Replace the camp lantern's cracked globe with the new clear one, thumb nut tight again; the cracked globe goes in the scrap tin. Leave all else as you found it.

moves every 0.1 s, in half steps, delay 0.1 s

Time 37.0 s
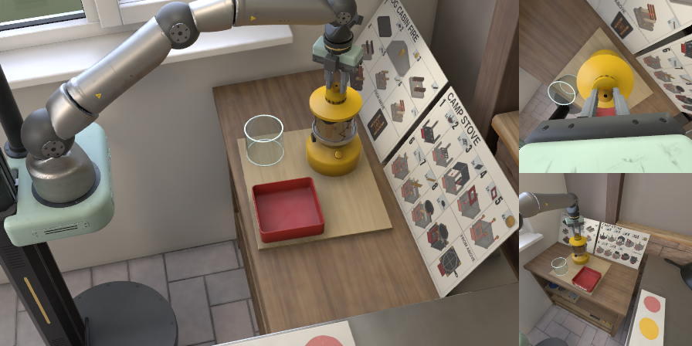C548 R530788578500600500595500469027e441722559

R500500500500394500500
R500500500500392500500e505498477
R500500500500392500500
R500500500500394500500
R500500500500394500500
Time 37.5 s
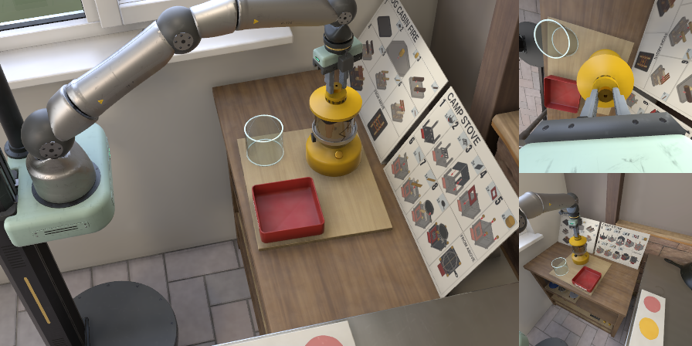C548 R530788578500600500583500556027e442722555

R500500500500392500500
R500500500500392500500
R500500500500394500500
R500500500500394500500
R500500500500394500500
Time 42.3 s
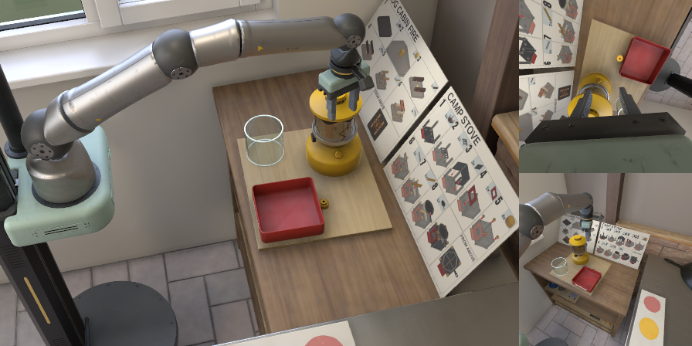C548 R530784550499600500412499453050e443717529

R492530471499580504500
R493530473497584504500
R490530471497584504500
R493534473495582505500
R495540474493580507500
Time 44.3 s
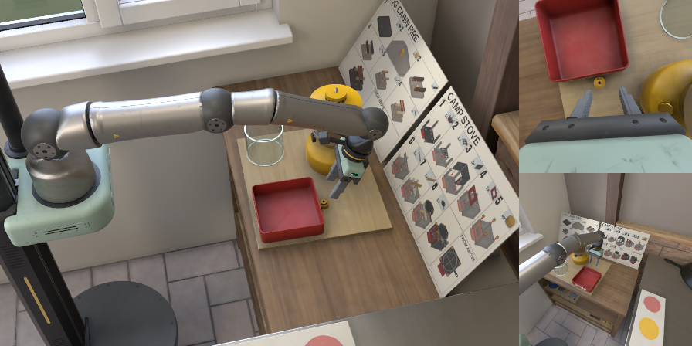C548 R525837539463593498495500600050e459762535

hold
R500498500
hold
hold
hold
R498504498502494498488
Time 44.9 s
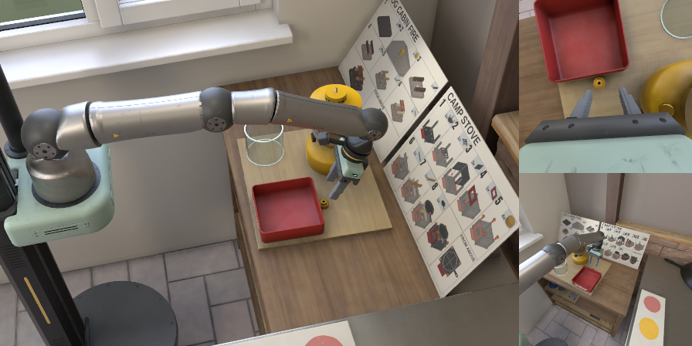C548 R525838539463593498495500600050e459761535

R495510495501488494500
R491516489503480490500
R488520487502474486500
R486518488500474488500
R489518491501480490500
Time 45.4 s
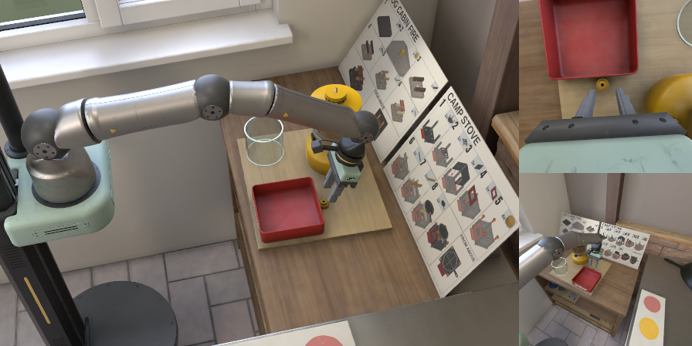C548 R522842537471596494478499598038e457747534

R493522495501490494500
R494524497500496498500
R494524499
R496518499
R498508498
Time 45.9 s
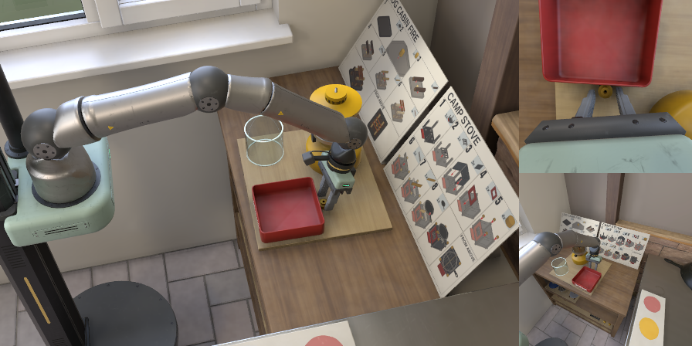C548 R520847536475597492471500596038e456746534

hold
R500500500
R500500500500500500484
hold
hold
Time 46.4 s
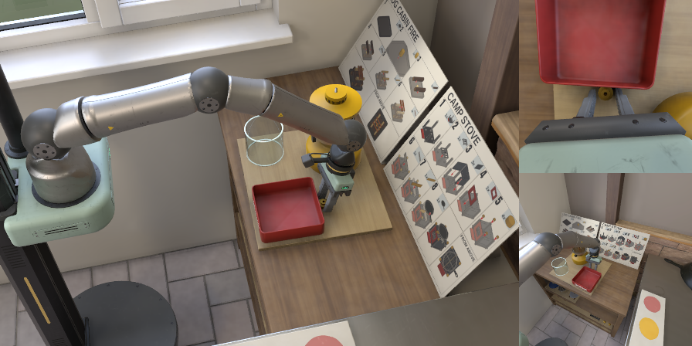C548 R520848536475597492471500596027e456747534

hold
R500500500500500500493
hold
R500500500500500500504
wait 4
R504486499
R508470499
R514448498
R518432498
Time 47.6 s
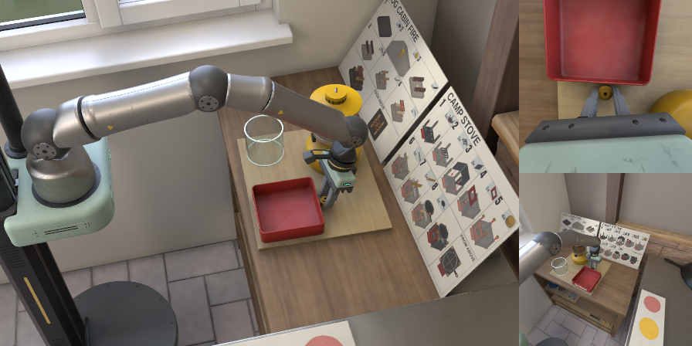C548 R521844535475597492471500596027e456745534

R515430488501502496500
R509442473501506490500
R498464452500512484500
R488482435501516476500
R480490420502518471500
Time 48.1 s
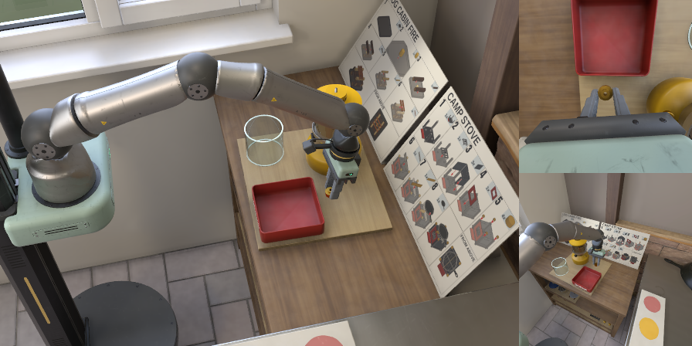C548 R523830528484599494477502597027e452734531

R477492414504520469500
R479494416504520469500
R478494418504518469500
R476496424502518467500
R475500433502516467500
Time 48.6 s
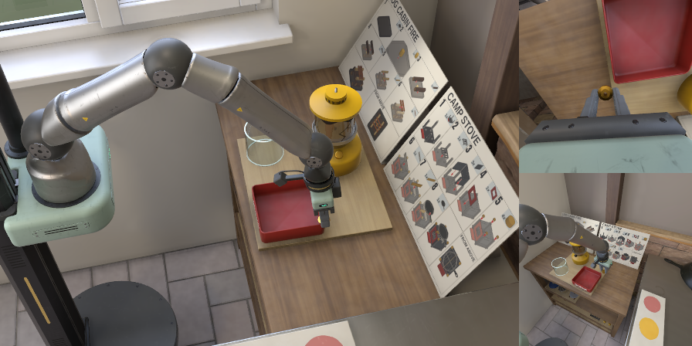C548 R517828505513599498496503600027e441715518

R473502445500514468500
R472504453498512468500
R471504463496510468500
R472504467494510469500
R470506470494508469500
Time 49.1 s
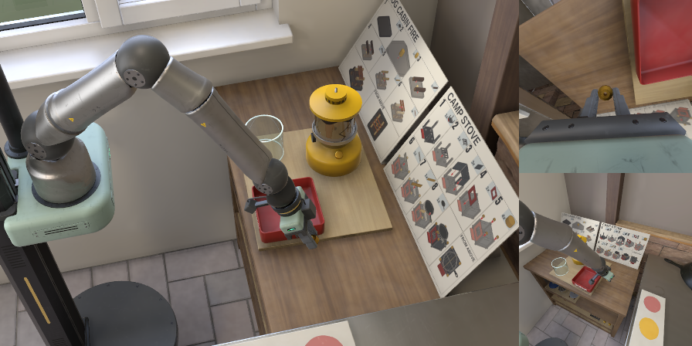C548 R510829491542590493509503600027e431705508

R470506470494508469500
R470508470496508468500
R472508471496508468500
R470506470496508468500
R470506472496506468500
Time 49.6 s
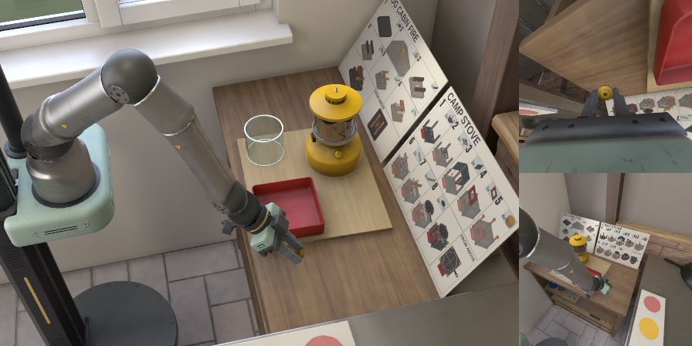C548 R502831483566574485518504598027e426705497

R470506472498506466500
R472508471498506466500
R475514475496504466500
R480522482494502467500
R485530490494502469500
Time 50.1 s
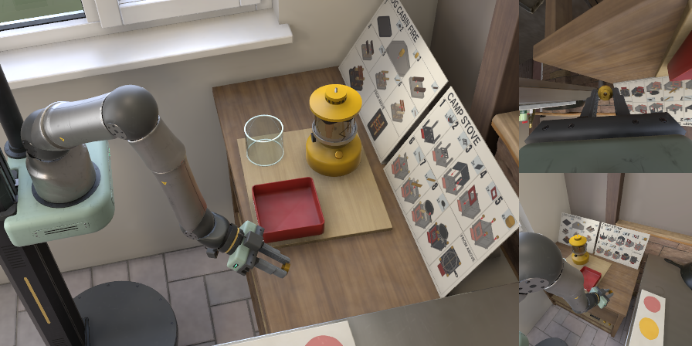C548 R494834476584549479524501597027e426714483

R489534495494502472500
R494530499493500477500
R494524499494500481500
R494516499496500486500
R496510499499500492500
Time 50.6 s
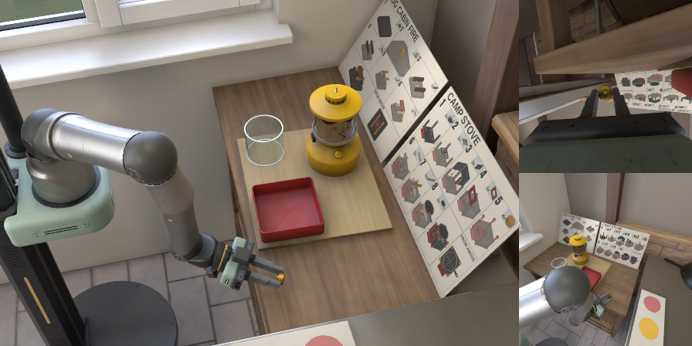C548 R491841475593528476525500597027e433734474

hold
hold
hold
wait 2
R500510500
R500522500
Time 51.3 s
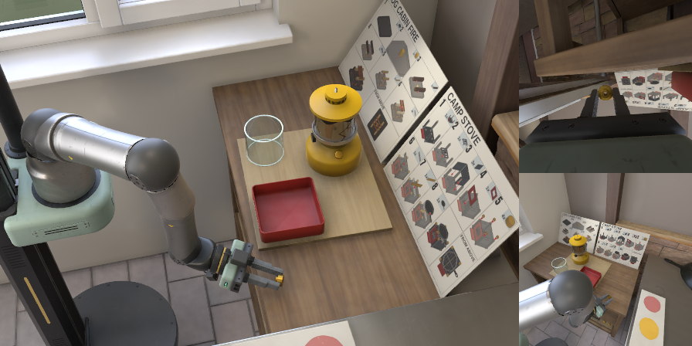C548 R491842475594526476525500597027e434738472

R500526500
R500522500
R500516500
R500514502
hold
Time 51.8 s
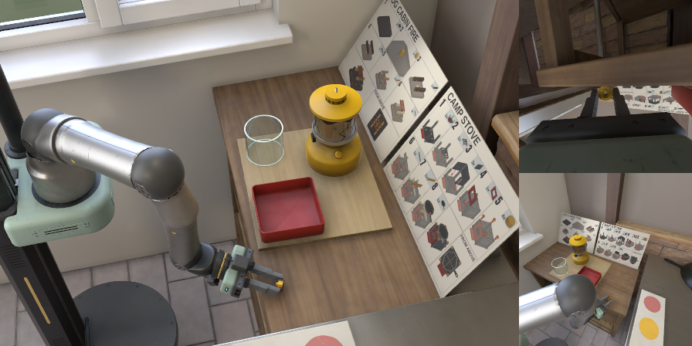C548 R491848475593526476525500597027e436744472

hold
hold
R500500500500500500521
hold
hold
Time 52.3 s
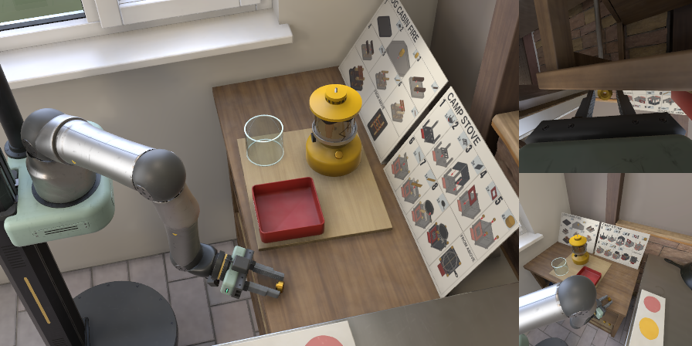C548 R491849475593526476525500597048e436744472

hold
R500498500500500502500
R500496500501500506500
R500494500504500514500
R502488500507500523500
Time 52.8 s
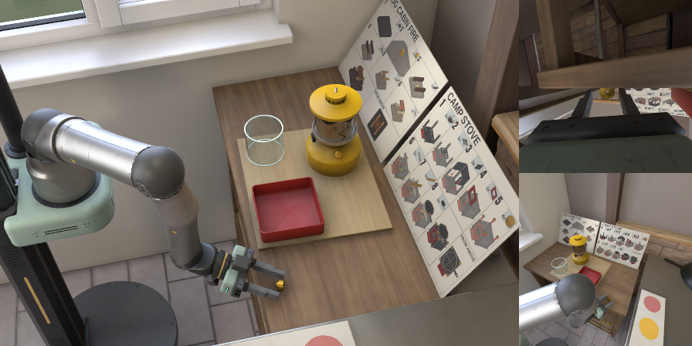C548 R491848475593529476525500597048e435743472

R502484500508500529500
R500482500508500533500
R498482500509500535500
R500482500509500537500
R500488500509500537500
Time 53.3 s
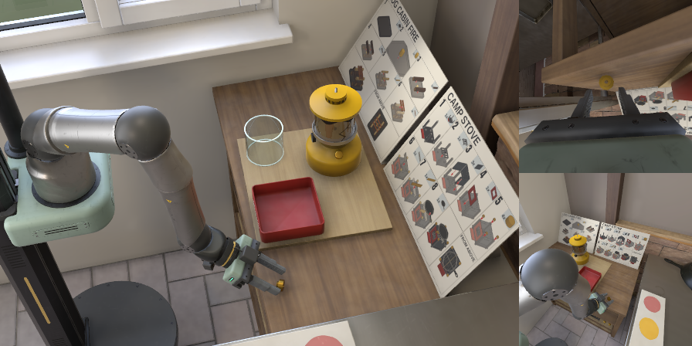C548 R491844475580557480525500597048e431723479

R502492500509500535500
R502496498510500535500
R502498498511500537500
R500500500509500537500
R500500502509500535500
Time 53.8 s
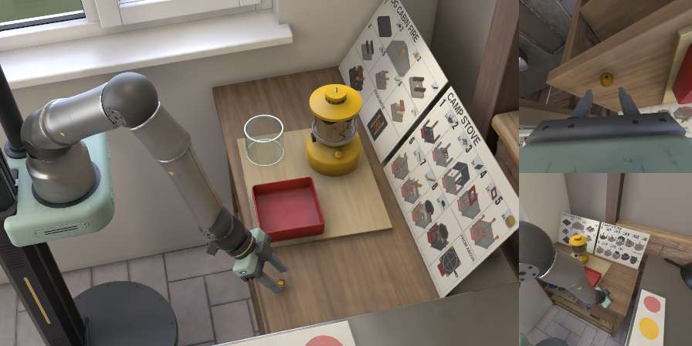C548 R492842475556581486525500597048e426711488

R502500500509500535500
R502498498509500537500
R500500502509500537500
R500500500509500535500
R500500500509500535500
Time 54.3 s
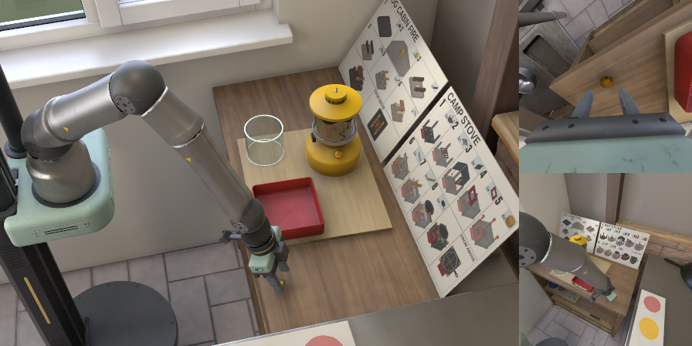C548 R492842475526596493524500597048e429709495

R500500500509500535500
R502500500510500535500
R502498500510500535500
R500500498509500535500
R500500500509500537500
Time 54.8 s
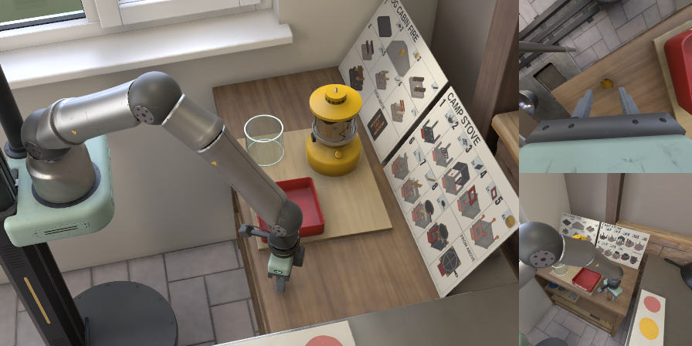C548 R492841475493600502524500597048e436717496

R500500500509500537500
R500500500509500535500
R502502500509500535500
R504506499509500535500
R506510499509500535500
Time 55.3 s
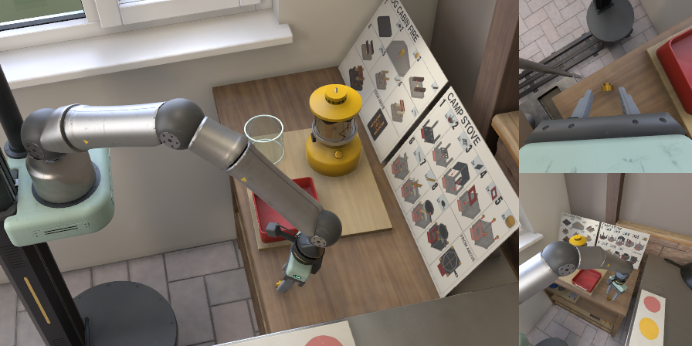C548 R493841474460591510525500597048e446734495

R508510497508500533500
R508512497507500527500
R506510499507500521500
R504508499504500518500
R502506500502500512500
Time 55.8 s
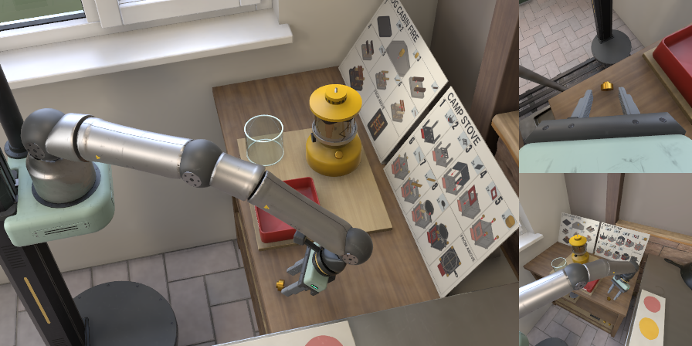C548 R495844474437576516525500597048e453767495

R500504500501500506500
hold
hold
hold
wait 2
R495508505500500500491
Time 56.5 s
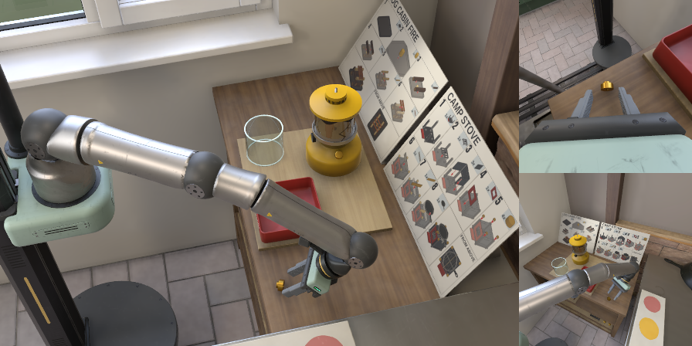C548 R495844474435574516525500597048e453771495

R489516507
R485520508
R485520506
R486516504
R490510503
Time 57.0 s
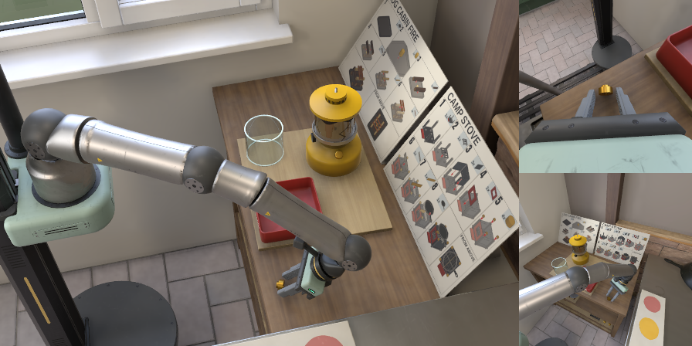C548 R491849476435574516525500597039e453767495

R494506501
hold
hold
R500500500500500500483
hold
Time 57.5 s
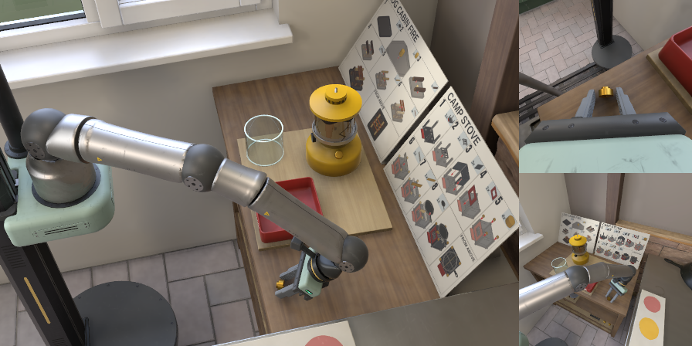C548 R490850476435574516525500597039e453766495

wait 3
R500500500500500500492
hold
hold
R500496500499500496500
R500490500499500490500
R502482500495500480500
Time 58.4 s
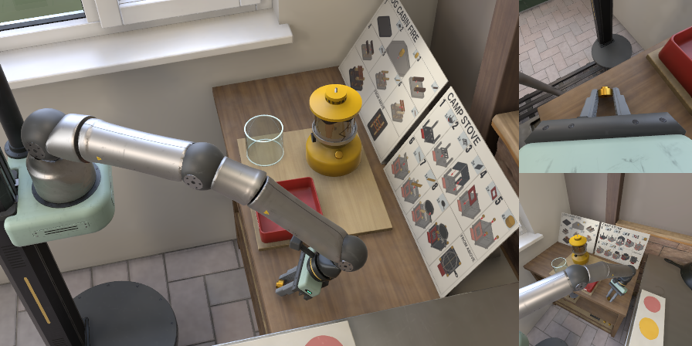C548 R490849476438577516525500597027e452761495

R504478499492500471500
R504478499491500465500
R504482499491500465500
R506488499491500465500
R508494499489500463500
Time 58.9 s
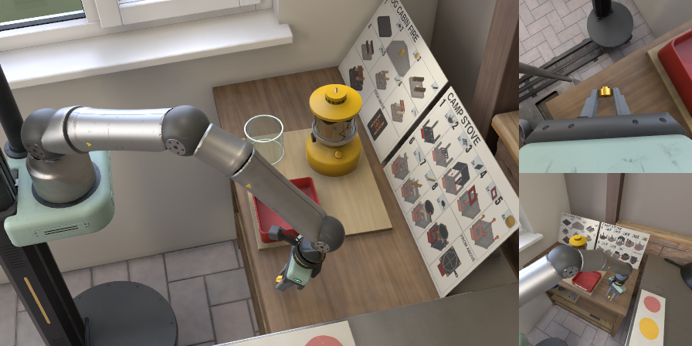C548 R491845476461592510525500597027e447739495

R508498499489500463500
R508500501491500463500
R508500501491500465500
R508498501491500465500
R510498501491500463500
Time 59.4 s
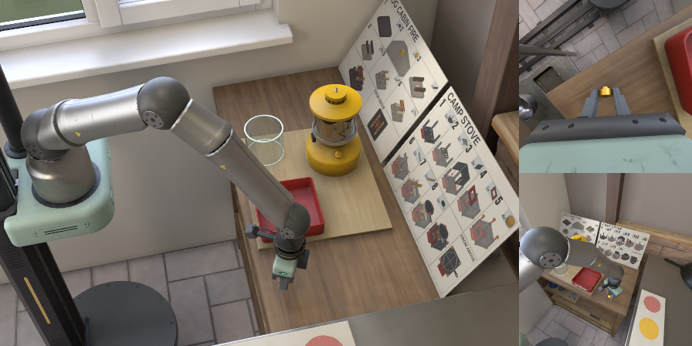C548 R493845476494600501525500597027e439721497

R508498499491500463500
R508498499491500463500
R508498501489500463500
R508498501489500463500
R508498501491500465500
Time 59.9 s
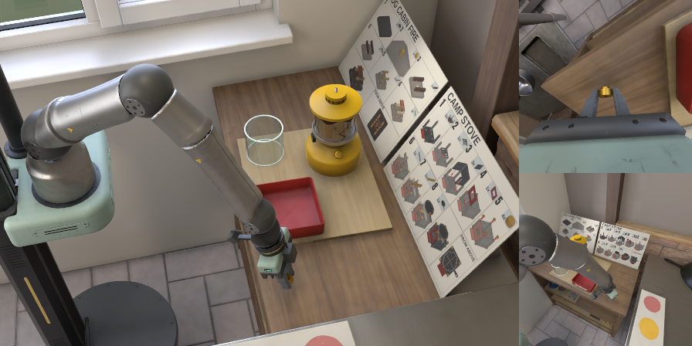C548 R496844476529595492525500597027e433712496

R508498499491500465500
R508500499491500463500
R508504501491500463500
R506508499491500465500
R502514500492500471500
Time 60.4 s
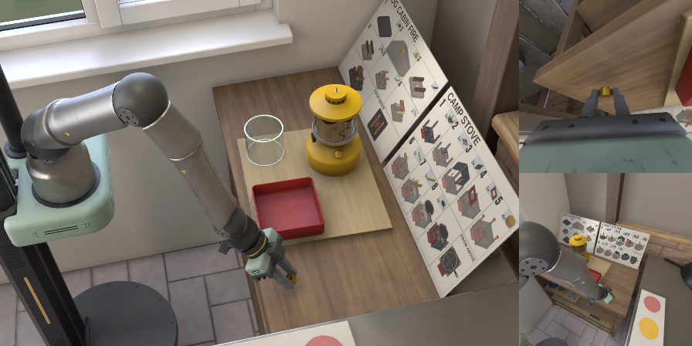C548 R498845476562577484525500597027e431715489

R500516500493500477500
R500514500496500482500
R500514500497500488500
R500512498499500494500
R500512500500500498500
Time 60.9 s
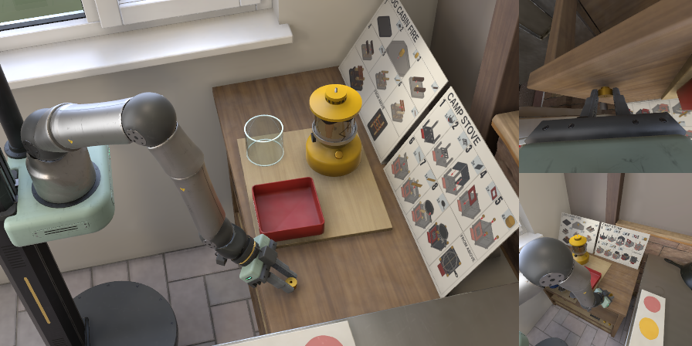C548 R498849476572567482525500597027e433721486

R502506500
hold
hold
hold
R500500500500500500517
hold
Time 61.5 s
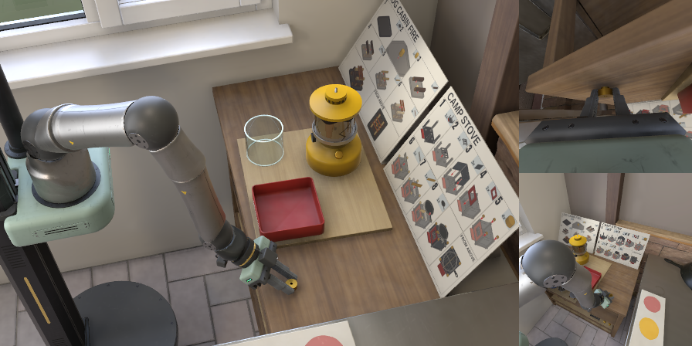C548 R498850476572567482525500597027e434723485

hold
hold
R498492500500500502500
R498478500503500508500
R498454502504500516500
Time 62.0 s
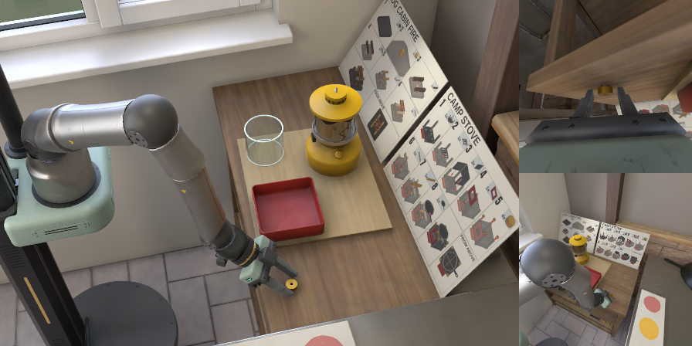C548 R498848476571569482525500597044e433720486

R499424506505498524500
R503406524504496530500
R510402547502494532500
R519408570502490530500
R527416587499488526500
